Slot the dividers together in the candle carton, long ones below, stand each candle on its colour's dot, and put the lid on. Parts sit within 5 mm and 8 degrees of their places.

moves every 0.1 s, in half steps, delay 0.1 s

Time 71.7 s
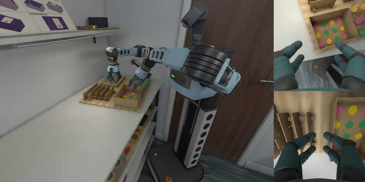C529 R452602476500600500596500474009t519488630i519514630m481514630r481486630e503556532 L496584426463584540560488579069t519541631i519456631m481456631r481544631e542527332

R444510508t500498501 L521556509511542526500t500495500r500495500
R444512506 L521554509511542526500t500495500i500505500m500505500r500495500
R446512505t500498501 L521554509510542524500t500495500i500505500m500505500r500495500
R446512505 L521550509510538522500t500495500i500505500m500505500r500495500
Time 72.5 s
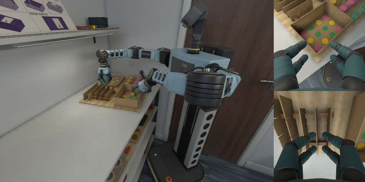C529 R434606478500600500596500474012t519486631i519514631m481514631r481486631e496557523 L501598429464571561586500551047t519529631i519466631m481466631r481534631e543539325

R452510506 Lt500495500i500505500m500505500r500495500
R454510505 Lt500495500i500505500m500505500r500495500
R458508504 Lt500494500i500505500m500505500r500495500
R462506503500498502500 Lt500494500i500506500m500506500r500495500
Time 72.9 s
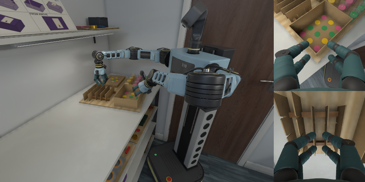C529 R426608479500600500596500473012t519486631i519514631m481514631r481486631e492558517 L501598429465571561587500550035t519523631i519471631m481471631r481528631e543539325

R467506502 Lt500494500i500506500m500506500r500494500
R474504502 Lt500494500i500506500m500506500r500494500
R480504503 Lt500494500i500506500m500506500r500494500
R484502500 Lt500494500i500506500m500506500r500494500
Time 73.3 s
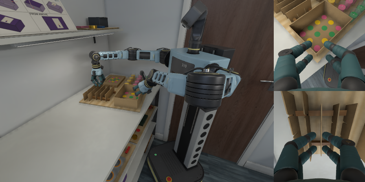C529 R421609480500600500597500474012t519486631i519514631m481514631r481486631e490558513 L501598429465571561587500550021t519515631i519478631m481478631r481522631e543539325

R486502501 Lt500494500i500506500m500506500r500494500
R490500500 Lt500494500i500506500m500506500r500494500
Lt500494500i500506500m500506500r500494500
Lt500494500i500506500m500506500r500494500
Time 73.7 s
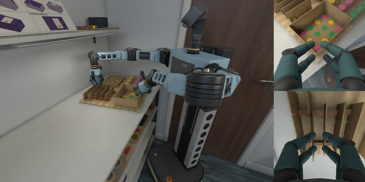C529 R418610480500600500597500474012t519486631i519514631m481514631r481486631e489558511 L501598429465571561587500550008t519508631i519484631m481484631r481515631e543539325

Li500506500m500506500r500494500
Li500506500m500506500r500494500
Li500506500m500506500r500494500
Li500506500m500506500r500494500
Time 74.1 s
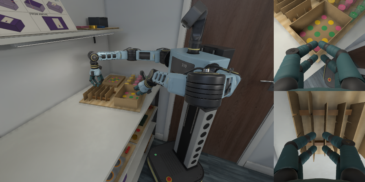C529 R418609480500600500597500474012t519486631i519514631m481514631r481486631e489558511 L501598429465571561587500550000t519505632i519490632m481491631r481509631e543539325

Lt500497498i500505498m500504498r500496498
Lt500495498i500507497m500506497r500494497
L503498497t500496498i500505497m500504498r500496498
Li500506497m500505498r500495498
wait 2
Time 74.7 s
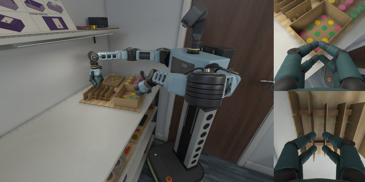C529 R418609480500600500597500474012t519486631i519514631m481514631r481486631e489558511 L501598429465571561587500550000t519504631i519492631m481493631r481506631e543539325

R494504501 L504500499m500504498r500496498
R484512504
R475524506 Lt500497498i500505497
R471534507502500500500
R477540506 Lt500498499i500505498
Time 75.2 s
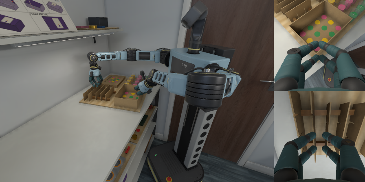C529 R415612481500600500597500474012t519486631i519514631m481514631r481486631e487559507 L501598429465571561587500550000t519504631i519492631m481493631r481506631e543539325

R486542503t500505500i500495500m500495500r500505500 Lt500498499
R496540501
R502536500t500505500i500495500m500495500r500505500
R504524501t500505500i500495500m500495500r500505500 Li500504498
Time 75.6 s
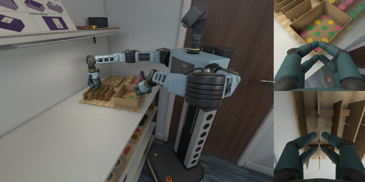C529 R413618481500600500597500474005t519490631i519510631m481510631r481490631e486561503 L501598429465571561587500550000t519505631i519492631m481493631r481506631e543539325

Rt500505500i500495500m500495500r500505500
Rt500501499i500498499m500498499r500502499
Rt500504497i500493496m500493496r500507496 Lt500498499r500497498
Rt500508496i500487493m500487493r500513493 Lm500503498
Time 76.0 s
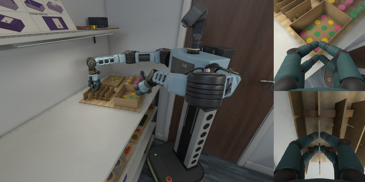C529 R413621481500600501597500474000t519492631i519508632m481508632r481492631e486562503 L501598429465571561587500550000t519505631i519492631m481493631r481506631e543539325

Rt500510495i500484492m500484492r500516492
Ri500485493m500485493
hold
R504496499r500514493 L502500500
R504484499 L499508504
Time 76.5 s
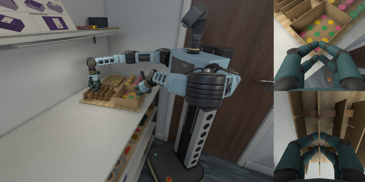C529 R413621481500600501597500474000t519493630i519507630m481507630r481493630e486562503 L501598429465571561587500550000t519505631i519492631m481493630r481506630e543539325

R502464500 L497520511
R501434498 L493538520
R503406497 L488550528
R515390494500502500500 L488552528
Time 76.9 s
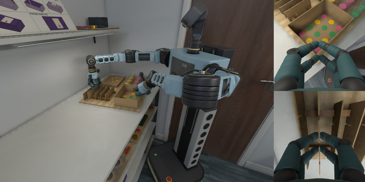C529 R412613481500600501597500474000t519493630i519507630m481507631r481493630e486559504 L500603432465571561587500550000t519505631i519492631m481493630r481506630e540542327

R529390491 L490546525
R561416481500506500500e521470552 L494532518
R595448474500510500500 L497522511
R622476468500512500500 L498516509
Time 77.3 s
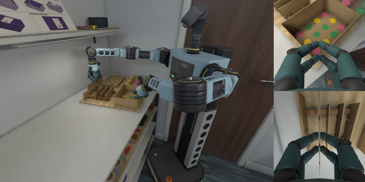C529 R419599479499600501596501472000t519493630i519507630m481507630r481493630e489554511 L498609435465571561587500550000t519505631i519492631m481493630r481506630e536547331

R635492464500514498500 L500512506t500499499
R639498461500514498500 L499508504i500503498
R640500459499514496500
R638502460499514496500 Lt500496499
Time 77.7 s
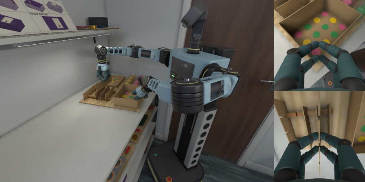C529 R439598474498600501594502465000t519493630i519507630m481507630r481493630e497554524 L497611436465571561587500550000t519505630i519492630m481493630r481507630e535549332

R639504461499514496500 L502502500
R639504461500514498500
R639502461498514499500
R639502461498514499500
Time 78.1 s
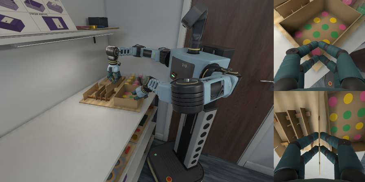C529 R460598469498600501591502458000t519493630i519507630m481507630r481493630e503555531 L497611436465571561587500550000t519504630i519491630m481493630r481506630e535549332

R637502462499514496500
R635502462499512496500
R627502462499512496500
R608502469499510496500 Lt500498499
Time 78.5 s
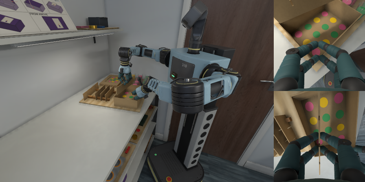C529 R481599463498600500588502452000t519493630i519507630m481507630r481493630e506555534 L497611436465571561587500550000t519504630i519491630m481493630r481507630e535549332

R583502475499508496500e500492500 Le500504500
R552502485
L502500500502500500500
hold
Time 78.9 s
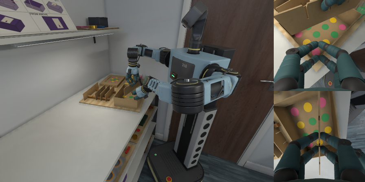C529 R491599461499600500586501449000t519493630i519507630m481507630r481493630e506554535 L497611436465571561587500550000t519504630i519491630m481493630r481506630e535549332

hold
R504498499
hold
R504500499
R502510500
R502524500500498498500
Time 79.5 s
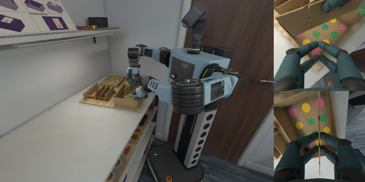C529 R491599461500600500586500449000t519493630i519507630m481507630r481493630e506554535 L497611436465571562587499550000t519504630i519491630m481493630r481506630e535549331

R502534501500494498500
R502538500500488500500t500508497
R502536500500476500500
R502530500500464500500
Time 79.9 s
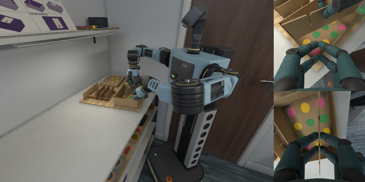C529 R491604461501600500588499452000t519493630i519507630m481507630r481493630e507556535 L497611436465571562587499550000t519504630i519491630m481493630r481506630e535549331

R504532499500460500500 Li500503499
R502536500500462500500
R504546499500474500500 Lt500499499
R502554500
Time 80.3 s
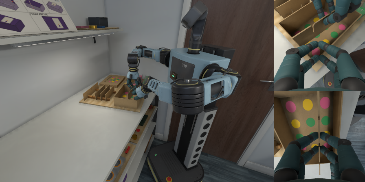C529 R491610461501600500595499470000t519493630i519507630m481507630r481493630e507557535 L497611436465571562587500550000t519504630i519491630m481493630r481506630e535549331

R504552499
R502542500499498502500 Lt500498499
R502530500
R502522500t500506497i500489495m500489495r500511495
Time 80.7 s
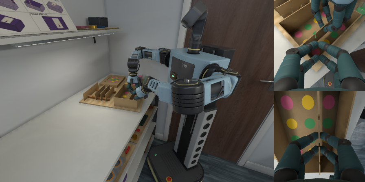C529 R491617461501600500597499474000t519493630i519507630m481507630r481493630e507559535 L497611436465571562587499550000t519504630i519491630m481493630r481506630e535549331

R502514500t500502499i500496498m500496498r500504498
R502508500500500500500t500499500i500501500m500501500r500499500
Rt500498500i500502500m500502500r500498500
hold
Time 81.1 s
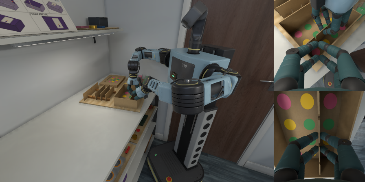C529 R491620461501600500597499474001t519491631i519509631m481509631r481491631e507560535 L497611436465571562587500550000t519504630i519491630m481493630r481507630e535549331

Li500504498
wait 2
Rt500499500i500502500m500501500r500499500
Li500503499
Ri500501500
Rt500499500i500501500m500502500r500498500
Rt500499500i500501500
hold
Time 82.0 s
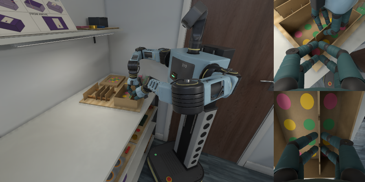C529 R491620461501600500597499474005t519489631i519511631m481511631r481489631e507560535 L497611436465571562587499550000t519504630i519491630m481493630r481507630e535549331

Rt500499500i500501500
hold
Rt500495500i500505500m500505500r500496500
hold
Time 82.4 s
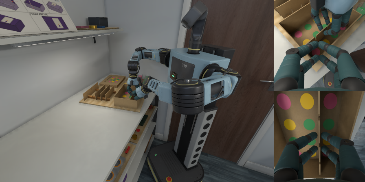C529 R491620461501600500597499474007t519488631i519512631m481512631r481488631e507560535 L497611436465571562587499550000t519504630i519491630m481493630r481507630e535549331

Rr500496500
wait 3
Li500504499
Lm500504499
Lr500496499
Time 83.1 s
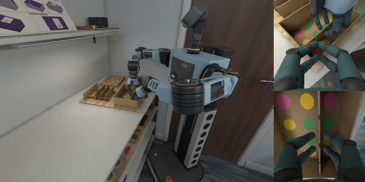C529 R491620461501600500597499474016t519484631i519516631m481516631r481484631e507560535 L497611436465571562587499550000t519504630i519491631m481493630r481506630e535549331

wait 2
R502484500
R502468500
R498440500
R486422503
R452432514500500502500
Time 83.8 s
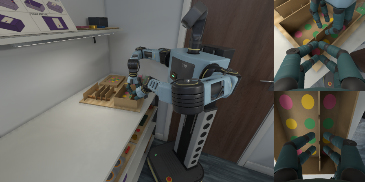C529 R491615461501600500597499474016t519484631i519516631m481516631r481484631e507558535 L497611436465571562587499550000t519504630i519491631m481493630r481506630e535549331

R413452524501500504500
R381478534503500505500
R365492538503500505500
R358500541503500505500e477496481
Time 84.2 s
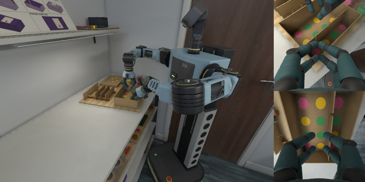C529 R478607464499600500597501474016t519484631i519516631m481516631r481484631e506557534 L498611436465571562587500550000t519504630i519491631m481493630r481506630e535549331

R356504542502500508500
R354504542502500508500
R354504542502500510500 L502502500
R354504542
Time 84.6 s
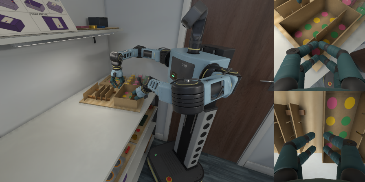C529 R455608470497600501597503474016t519484631i519516631m481516631r481484631e502557530 L497611436465571561587500550000t519504630i519491631m481493630r481506630e535549331

R352504543502500510500
R354504542502500510500 Lm500503499r500497499
R354504542504500509500
R364504540504500509500
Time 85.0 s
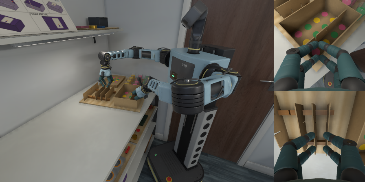C529 R432608476494600501596506474016t519484631i519516631m481516631r481484631e495557521 L497611436465571561587500550000t519504630i519491631m481493630r481506630e535549331

R375504537 Li500503499
R402504528504500507500
R429502522
R460500512
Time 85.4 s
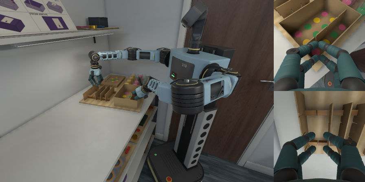C529 R413609482492600502596508475016t519484631i519516631m481516631r481484631e488557508 L497611436465571562587499550000t519504630i519491631m481493630r481506630e535549331

hold
R494500501501500504500
hold
hold
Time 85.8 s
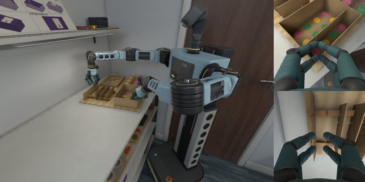C529 R409609483490600503596510475016t519484631i519516631m481516631r481484631e487557506 L497611436465571562587500550000t519504630i519491631m481493630r481506630e535549331

hold
R492506502
R483512504500500502500
R472524505
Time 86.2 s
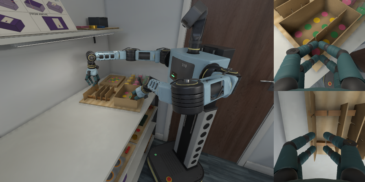C529 R408610483490599503596510475016t519484631i519516631m481516631r481484631e486557505 L497611436465571562587500550000t519504630i519491631m481493630r481506630e535549331

R468532506501502504500 Lm500504499
R476538504
R486542503t500504500i500496500m500496500r500504500 Lr500496499
R497540503
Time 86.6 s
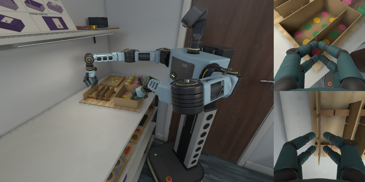C529 R403615484489599503596511474016t519484631i519516631m481516631r481484631e485559497 L497611436465571562587500550000t519504630i519491631m481494631r481507630e535549331

R500538502i500496500m500496500r500504500
Rt500504500i500496500m500496500r500504500
R504514499t500504500i500496500m500496500r500504500
Ri500496500m500496500r500504500
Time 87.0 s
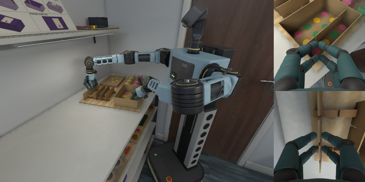C529 R402620484488599503596512474007t519489631i519512631m481512631r481489631e485561496 L497611436465571562587500550000t519504630i519491631m481493631r481506631e535549331

Rt500504500i500496500m500496500r500504500
R504498499t500504500i500496500m500496500r500504500
Rt500500501i500498500m500501500r500504500
Rt500502499i500496498m500496498r500504498
Rt500506497i500490495m500489495r500509495
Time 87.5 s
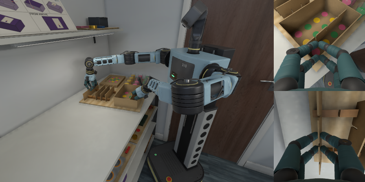C529 R402621484488599503596512474001t519492631i519509631m481509631r481492631e485561496 L497611436465571562587500550000t519504630i519491631m481493631r481506631e535549331

R504496499t500510495i500484492m500483492r500514492 Lm500503498
R504482499r500514492 Lr500497498
R504464499m500485493r500514493
R504436499m500486493
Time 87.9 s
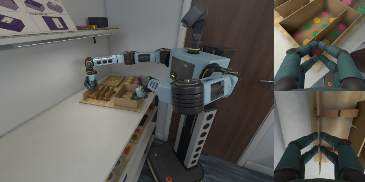C529 R402620484488599503596512474000t519493630i519507630m481507630r481493630e485560497 L497611436465571562587499550000t519504630i519491631m481493630r481506630e535549331

R506412499
R512392497
R523390492
R554414485500504500500
